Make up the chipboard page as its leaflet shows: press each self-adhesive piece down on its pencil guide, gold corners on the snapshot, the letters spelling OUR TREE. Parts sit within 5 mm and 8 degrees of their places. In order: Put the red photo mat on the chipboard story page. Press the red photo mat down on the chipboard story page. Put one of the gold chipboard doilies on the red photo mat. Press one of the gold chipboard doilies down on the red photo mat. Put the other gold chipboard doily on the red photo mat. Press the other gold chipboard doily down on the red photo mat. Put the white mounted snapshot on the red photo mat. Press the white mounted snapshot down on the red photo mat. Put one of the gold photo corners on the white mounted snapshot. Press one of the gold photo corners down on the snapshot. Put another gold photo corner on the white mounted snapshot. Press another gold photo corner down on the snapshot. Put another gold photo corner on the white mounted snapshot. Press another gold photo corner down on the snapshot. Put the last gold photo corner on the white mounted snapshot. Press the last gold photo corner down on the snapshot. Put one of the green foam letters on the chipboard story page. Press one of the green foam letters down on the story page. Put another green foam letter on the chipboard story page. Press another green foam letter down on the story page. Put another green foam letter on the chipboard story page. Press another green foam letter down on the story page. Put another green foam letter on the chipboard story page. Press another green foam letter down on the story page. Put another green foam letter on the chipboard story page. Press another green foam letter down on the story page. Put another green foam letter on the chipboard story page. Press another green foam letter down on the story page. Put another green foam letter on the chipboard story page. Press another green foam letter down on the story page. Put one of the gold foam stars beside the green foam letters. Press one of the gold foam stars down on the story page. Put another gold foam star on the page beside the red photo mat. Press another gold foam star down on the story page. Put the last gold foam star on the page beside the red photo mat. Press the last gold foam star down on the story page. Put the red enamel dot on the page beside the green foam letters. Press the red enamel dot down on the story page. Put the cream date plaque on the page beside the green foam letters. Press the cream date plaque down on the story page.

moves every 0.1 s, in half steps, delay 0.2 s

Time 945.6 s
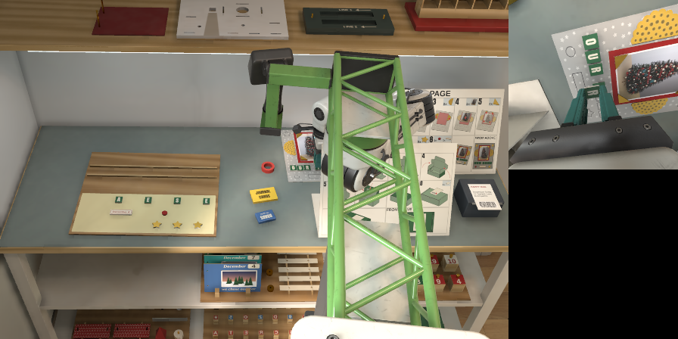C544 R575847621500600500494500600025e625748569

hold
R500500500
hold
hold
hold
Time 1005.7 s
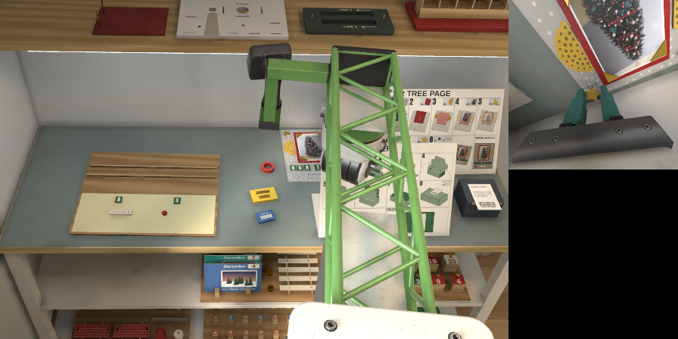C544 R588849669505598520403500524028e605758584

R500500500
R501506504
R499520511
R498528513
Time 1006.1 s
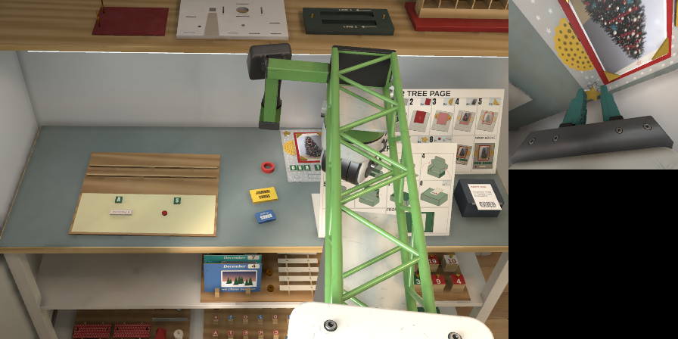C544 R588849669505598520403500525028e605758584

R498526507502500499500
R500516503502500499510
R500508500500500500506
hold
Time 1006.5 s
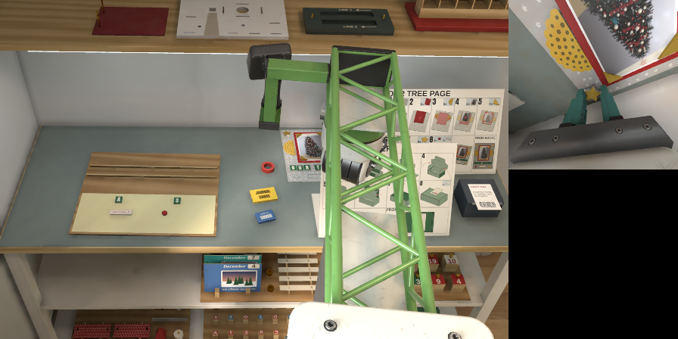C544 R588854671505598521403500525028e600763585

hold
hold
hold
hold
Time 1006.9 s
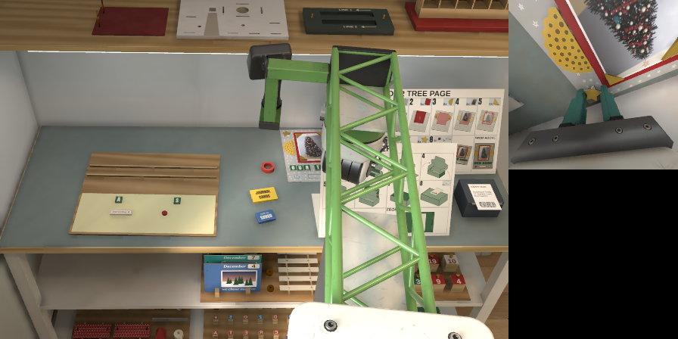C544 R588854671505598520403500524034e599763585

hold
R505492509512500498500
R509486516517500496466
R509486513513500497500
hold
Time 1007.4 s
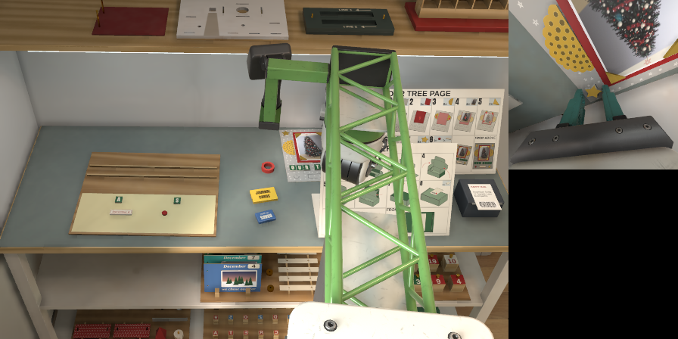C544 R589853673507596527403500524034e602761584

hold
hold
hold
hold
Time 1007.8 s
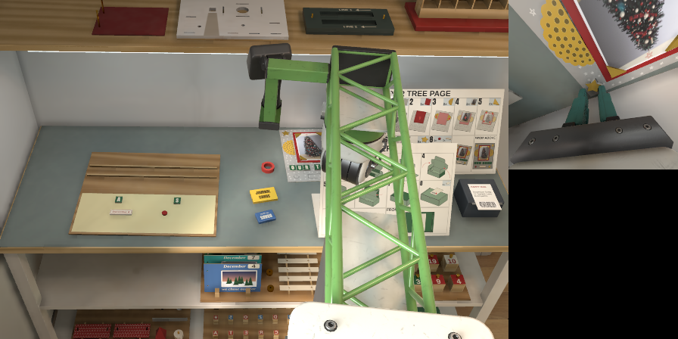C544 R589852673507596529403500524013e603761584

hold
R500502500
R500508500502500499500
R499514498
